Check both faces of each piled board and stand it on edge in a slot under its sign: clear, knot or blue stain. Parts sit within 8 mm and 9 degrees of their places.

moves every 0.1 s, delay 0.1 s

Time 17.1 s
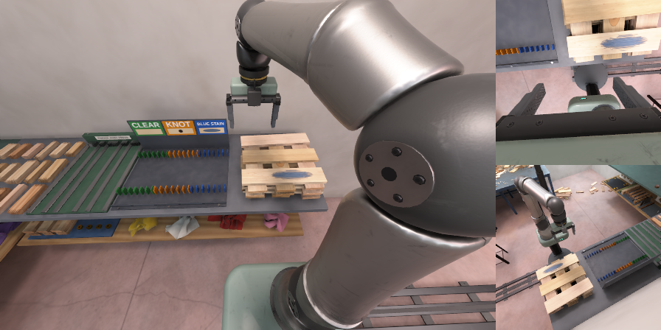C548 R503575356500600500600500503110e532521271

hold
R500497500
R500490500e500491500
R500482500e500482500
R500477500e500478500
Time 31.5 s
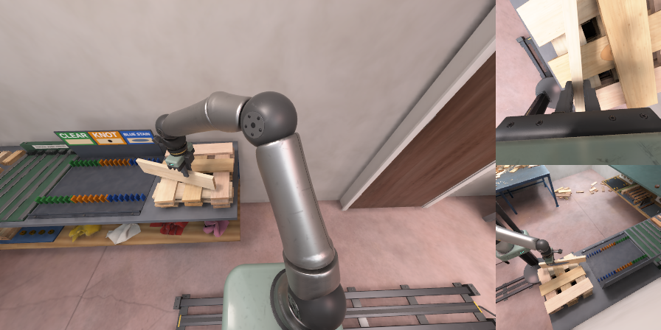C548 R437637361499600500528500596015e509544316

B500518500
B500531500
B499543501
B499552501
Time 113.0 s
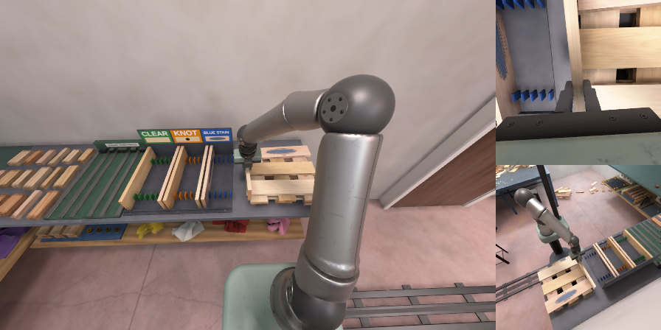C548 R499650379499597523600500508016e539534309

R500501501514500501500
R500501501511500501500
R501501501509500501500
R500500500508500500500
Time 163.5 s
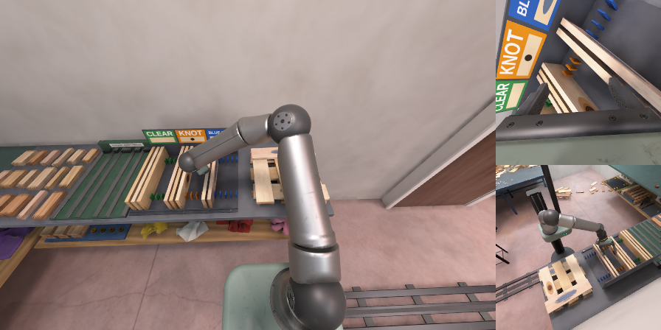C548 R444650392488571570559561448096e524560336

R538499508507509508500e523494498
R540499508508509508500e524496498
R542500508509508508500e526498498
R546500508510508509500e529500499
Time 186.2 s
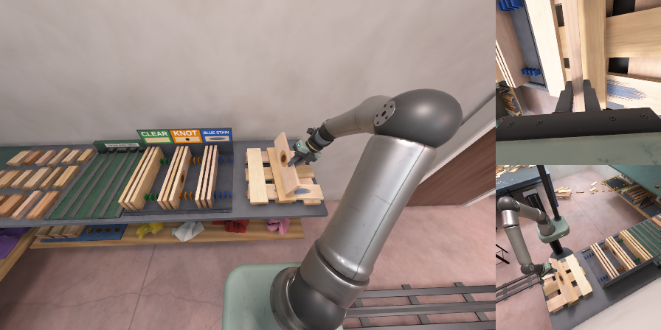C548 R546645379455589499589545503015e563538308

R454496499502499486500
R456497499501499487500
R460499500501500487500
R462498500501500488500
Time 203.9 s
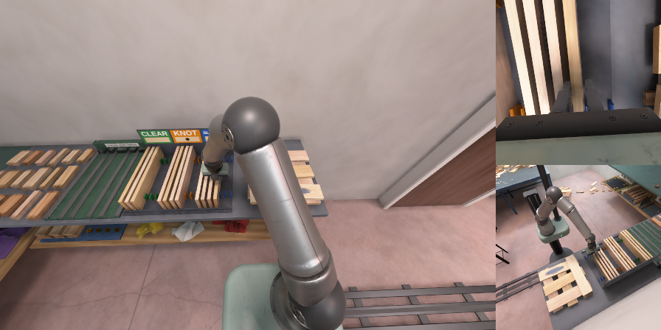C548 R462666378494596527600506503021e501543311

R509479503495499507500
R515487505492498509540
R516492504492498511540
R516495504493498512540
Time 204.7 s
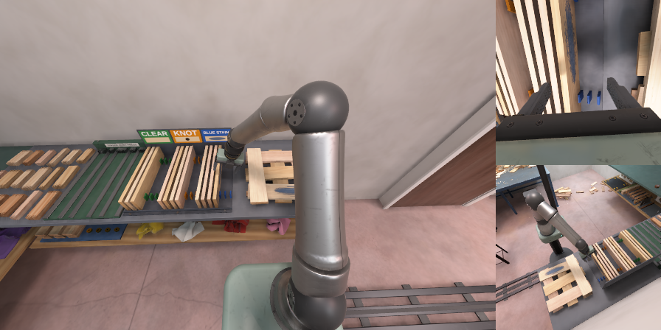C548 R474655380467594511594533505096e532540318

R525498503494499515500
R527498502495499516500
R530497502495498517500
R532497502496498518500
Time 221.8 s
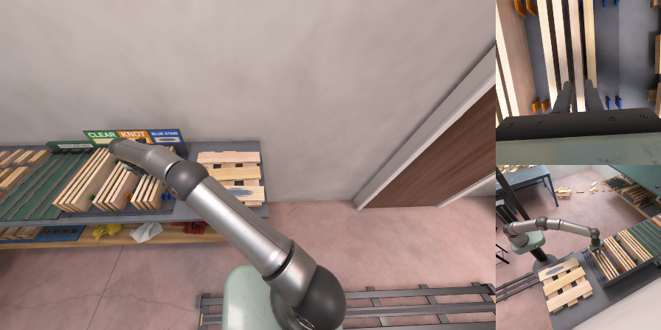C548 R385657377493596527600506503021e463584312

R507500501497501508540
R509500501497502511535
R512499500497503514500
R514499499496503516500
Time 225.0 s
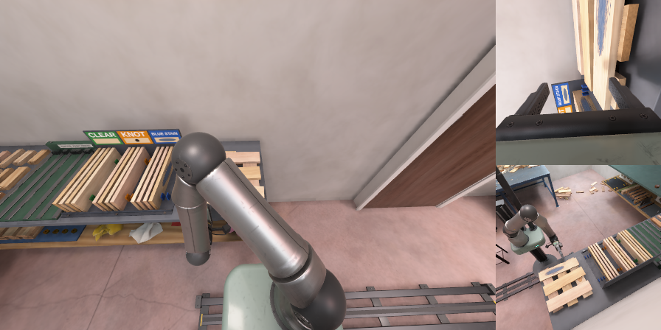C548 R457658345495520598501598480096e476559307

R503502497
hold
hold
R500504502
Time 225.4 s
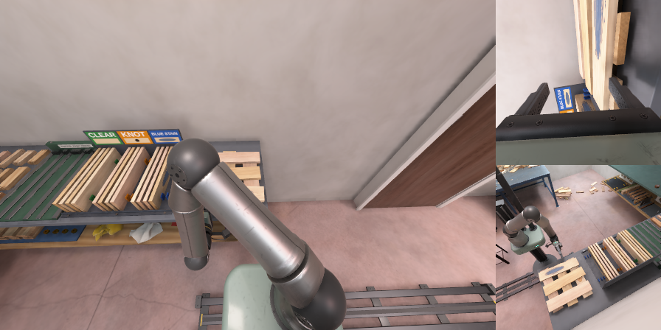C548 R458659344498517598500598483096e473562307

R501509505500500501500
R501516512
R501520519
R500515523
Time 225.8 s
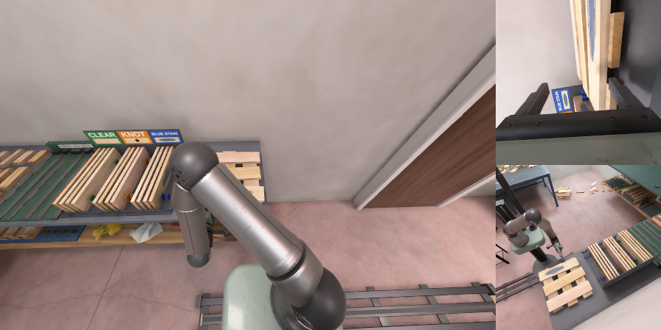C548 R458664348498517599500599483096e472566309

R500506524
R500501521
R499500516
R500500510
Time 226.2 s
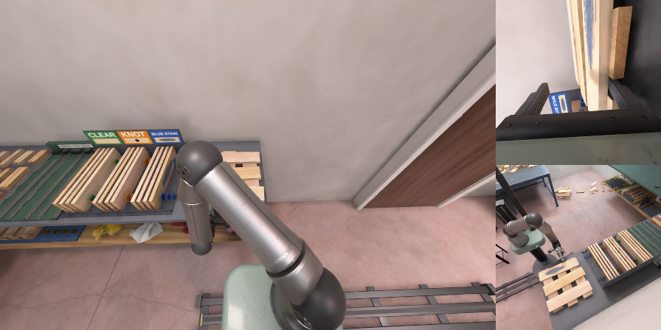C548 R458667356498517598499599483096e473569314

R500500506
hold
hold
R500500500500499500460
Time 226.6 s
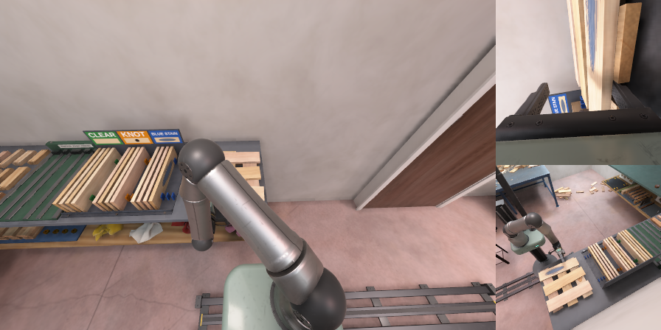C548 R458667360498517598500598483096e474569315

hold
hold
hold
R500500499499500500486
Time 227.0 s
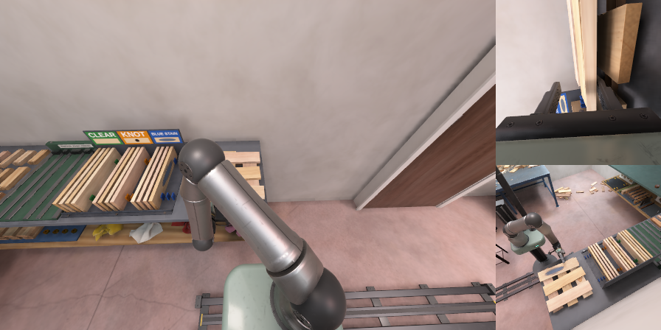C548 R458667360497517598500598483057e474569315

R500503499494500500500
R500506499489500500486
R500507499487500500500
R500507499487500500500
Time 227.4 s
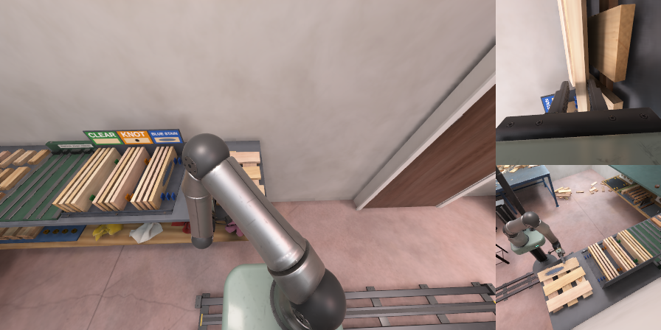C548 R458669359497528596500596472029e477566315

R500504499492500500500
hold
hold
R500500500500500500471
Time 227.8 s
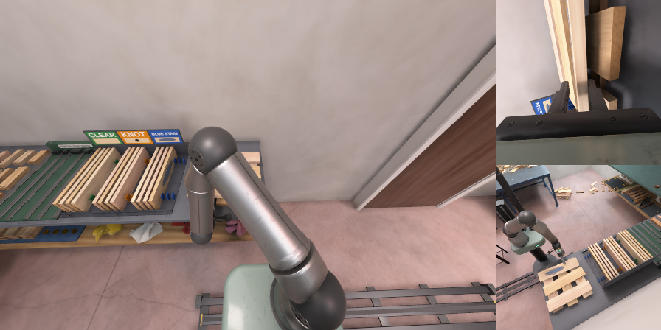C548 R458670359497537593499593463029e481561316

hold
hold
R500500500
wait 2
R500498501498500500500
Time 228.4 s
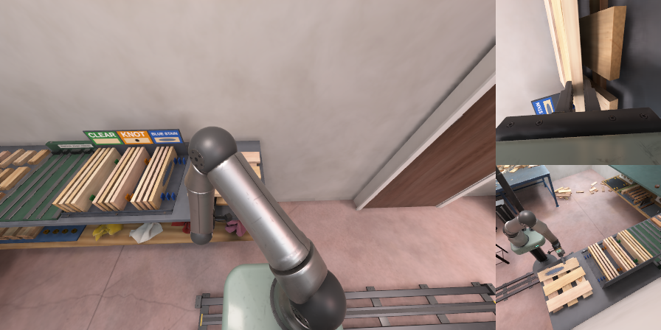C548 R458670359497537593499593463015e481561316

R500495501495500500500
R500491502491500500500
R499487503489500500500
R499485503487499500500
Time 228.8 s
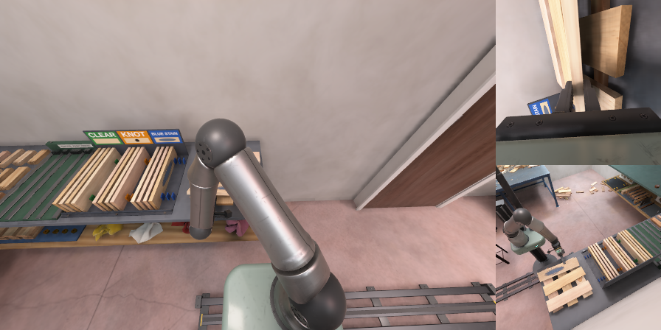C548 R458668360497546588499589453015e486556315

R497485503486497500500
R496485502485496499500
R495486502485496499500
R493488502486495499500
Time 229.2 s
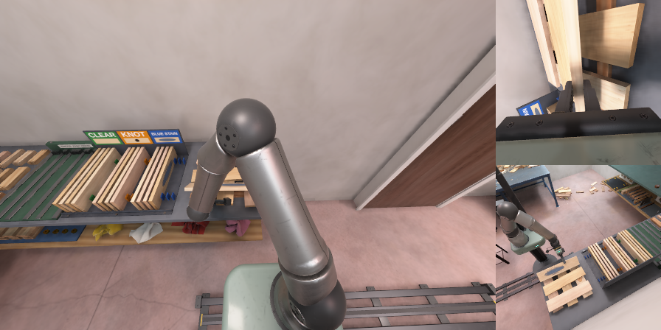C548 R456661361494565576501576435015e499544310

R492490501487494499500
R491491501489494499500
R492493501491495499500
R493495501492495498500
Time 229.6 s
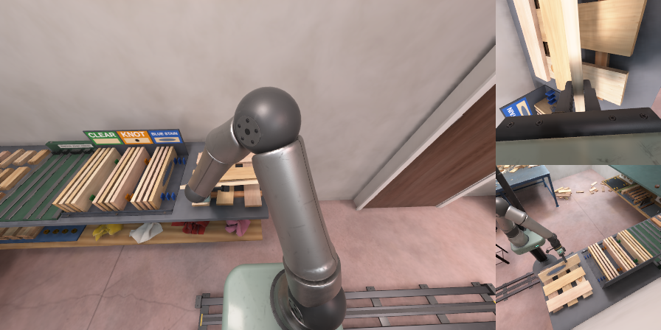C548 R453657361488578561508562422015e506537305

R493496500493495498500
R493496500494495498500
R493496500494495499500
R493497500494495499500
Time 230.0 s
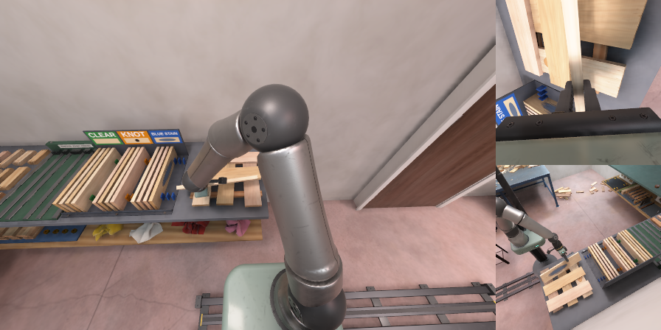C548 R450656361486585551515553417015e509536305

R493497500495496498500
R493497500495496498500
R492497500494495498500
R492498500493494498500
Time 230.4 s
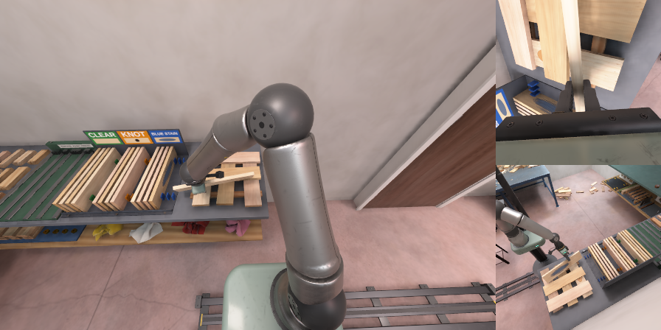C548 R446655361484589543521545413015e512537308

R490498500493493498500
R489498500493493497500
R487497500493493497500
R485498500492492496500
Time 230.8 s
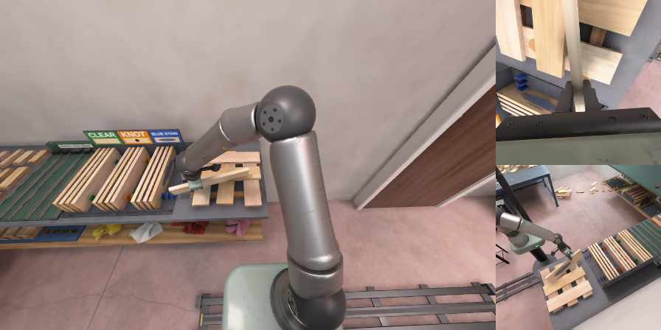C548 R442654361484594531532534412015e515541315

R483498499490490495500
R480498499489489495500
R479498500489489494500
R479499500489490493500
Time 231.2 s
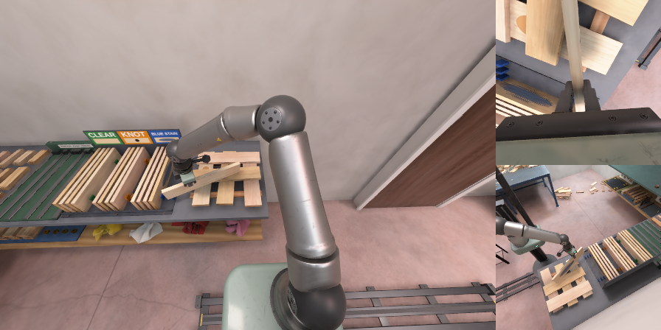C548 R434653361487598513547518413015e516550326

R481500500489491493500
R486500500492493495500
R492500500495496497500
hold
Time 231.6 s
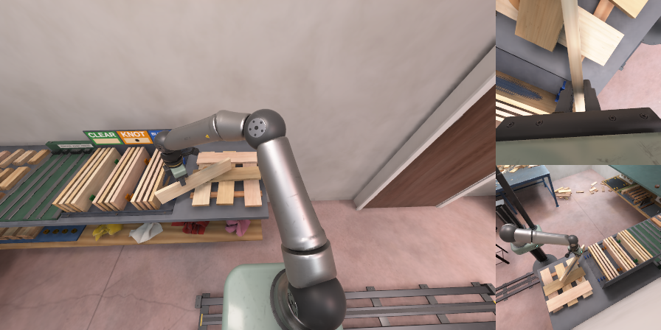C548 R427653361495600498558501418015e510562333

hold
hold
R498496501500498499500
R496493502500495500500
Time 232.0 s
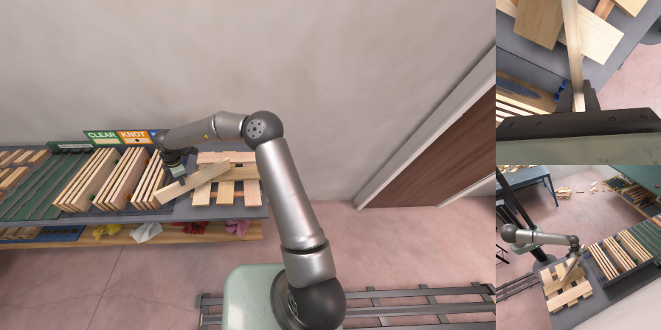C548 R426653361496600497559500419015e509563334

R491490503500490500500
R487488504500486501500
R483490502500483501500
R482492501500482501500
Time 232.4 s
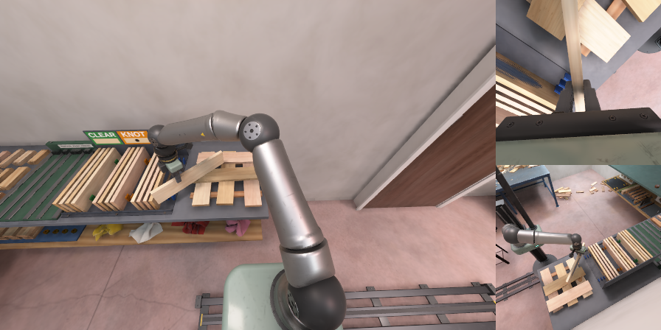C548 R422649363495600495572500430015e507566335

R481493502501482501500
R480494502501483502500
R480494503500483502500
R481495504500482502500
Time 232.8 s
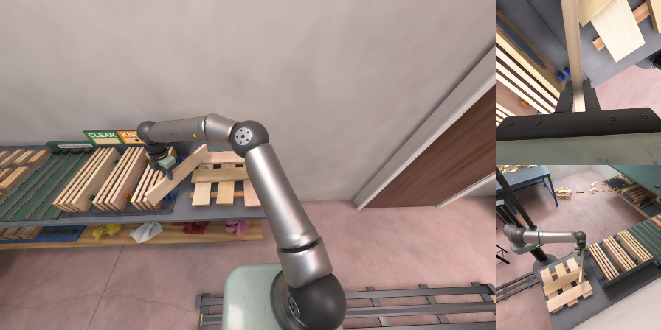C548 R413646363494600494588502453015e501571336

R482496505501482502500
R483495506502482502500
R483495509502483502500
R484496511502483502500
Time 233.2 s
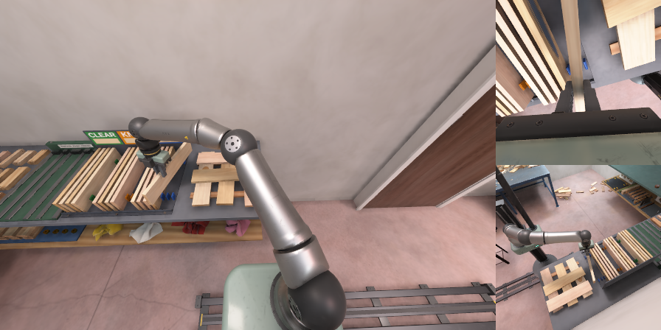C548 R405644366493600493598505479015e493578336

R487503513503483503500
R490511514502486503500
R494523512501492502500
R497534508
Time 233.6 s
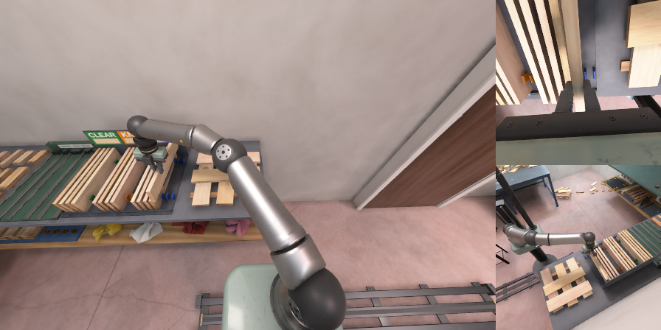C548 R400647372491599494600509502015e487585335

R500535506501500500500
R500529504
R500523503
R500519502
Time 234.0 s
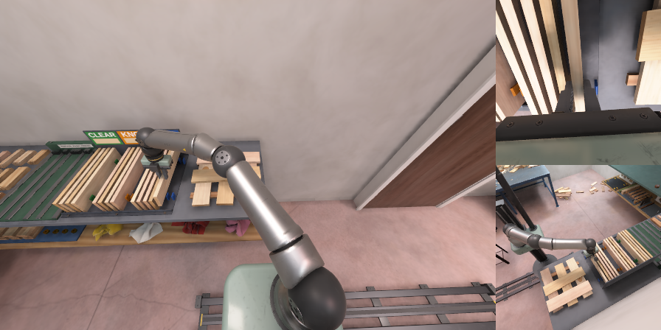C548 R399661374491599494600509503015e485593337

R500514501501500498500
R499512500501500497500
R499509500501500497500
R499505501
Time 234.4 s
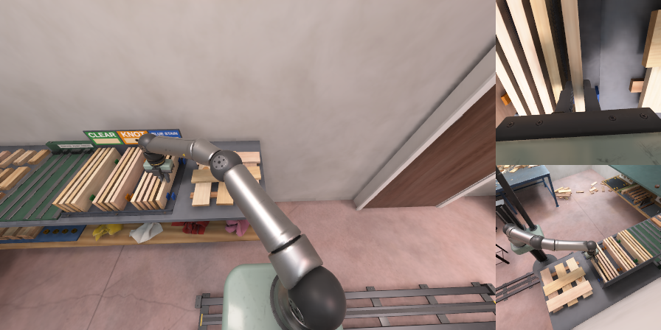C548 R399668374493600494600507503015e483597337

hold
hold
R500502500500500500510
R500502500500500500506
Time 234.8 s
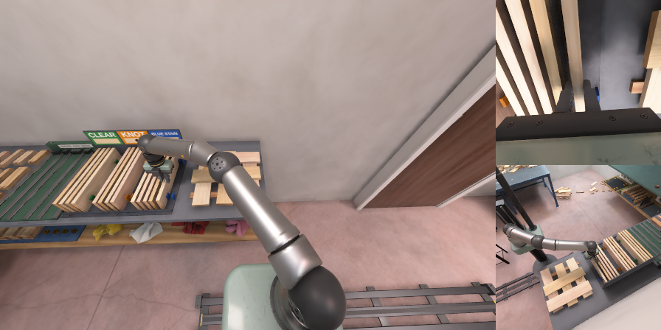C548 R399668374494600495600506503016e482598336

hold
hold
hold
R500497500
R500492500
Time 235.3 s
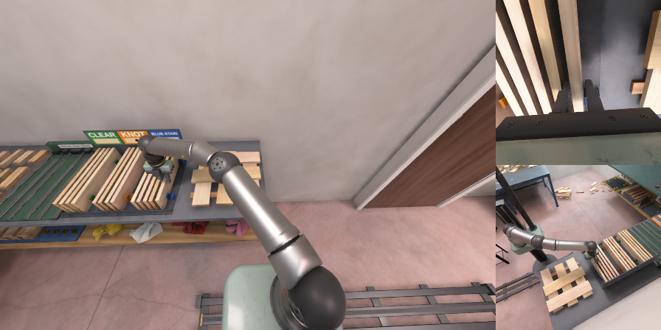C548 R399669374494600495600506503021e482599336

R500482500
R501474500501502500500
R503476500504507502500e511473500
R506484501507511504540e521469504
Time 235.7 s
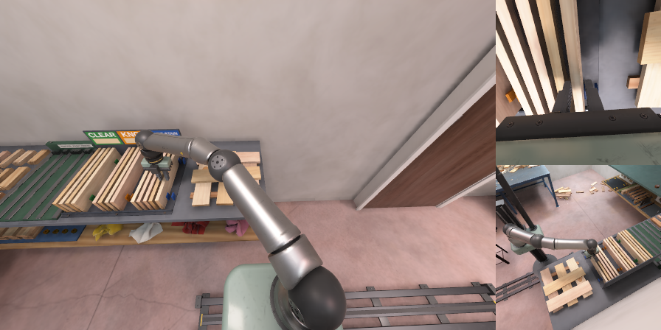C548 R399662374494600495600506502021e482595335

R509492501508513505540e526469504
R510496500508514506540e525471503
R510497500508514507536
R510497501508513507500
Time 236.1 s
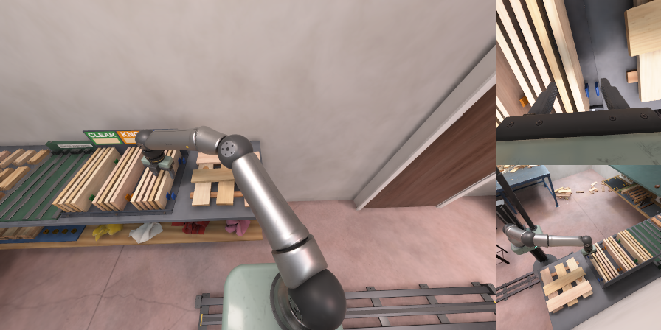C548 R402657374487599509598514484069e492581337

R511498501508513506500
R511498500508513506500
R511499500508512507500
R510499500507511506500
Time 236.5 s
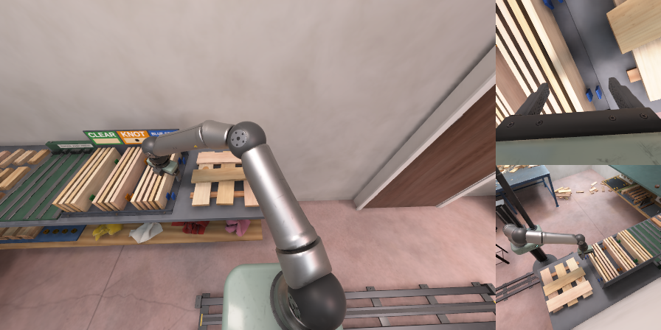C548 R406656375482596522592525469096e499570335

R510499501507510506500
R510499501507510506500
R510499500506510505500
R509499500506509505500
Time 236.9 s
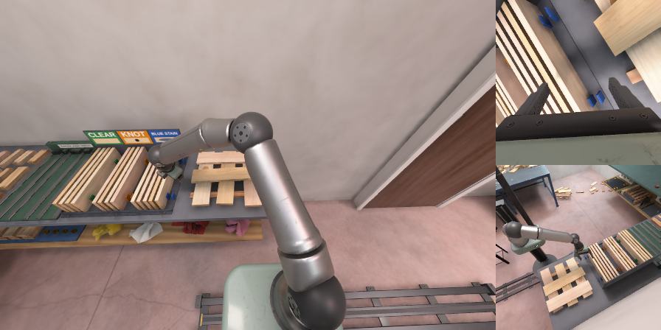C548 R412655375477590538582539457096e501561329

R509499500506509505500
R510499500506508504500
R509500500505508504500
R509500501505508505500
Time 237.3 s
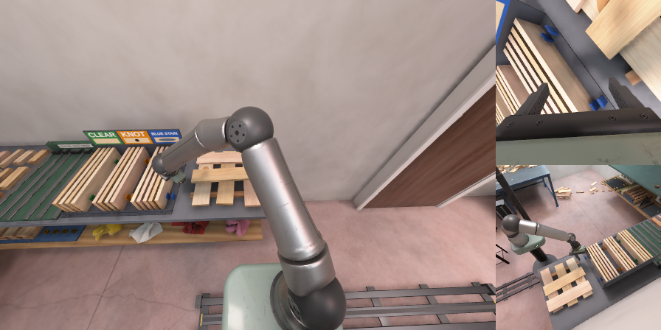C548 R416655375476584549572549451096e500554323

R509499500506508505500
R510499500506508504500
R510499500506508504500
R511500501506508505500
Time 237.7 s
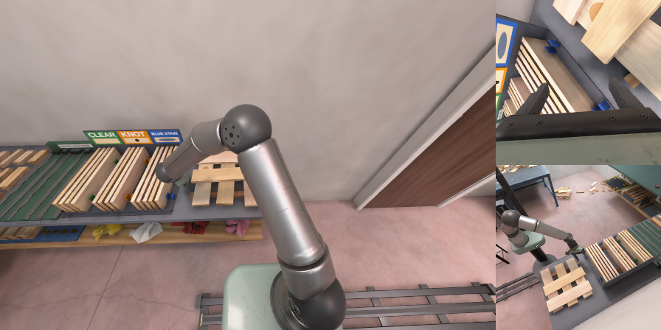C548 R420655375477578559562558448096e498551318

R511500500506508505500
R512499500507509505500
R513499500508509506500
R514500500508510507500
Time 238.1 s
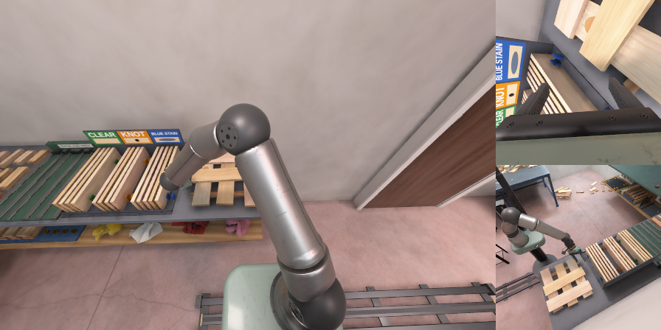C548 R425655375480570569551567447096e497549316

R517501500509510507500
R518500500510511507500
R520500499511511508500
R522501499512511509500
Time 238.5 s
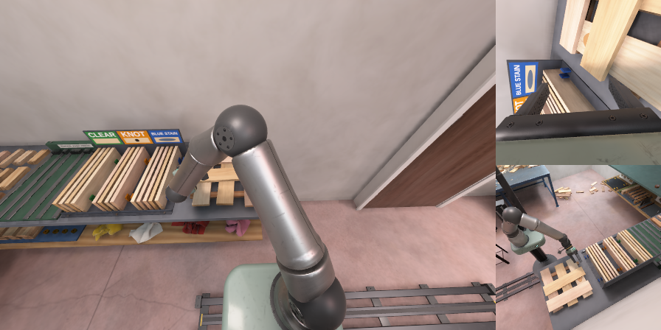C548 R432655375484557580535579450096e496550315

R524501499512511509500
R525502498513511509500
R528504498514510509500
R530506497514508508500
